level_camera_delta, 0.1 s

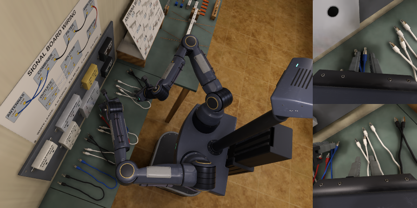R 33 1099 550, -57 75 32, 64 17 75, 22. L -125 1138 496, -28 82 50, 87 0 48, 22. Base. Camera 1985, 14 91 40, 99 -15 0

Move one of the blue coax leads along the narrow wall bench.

L495510519500501500501 B500500500
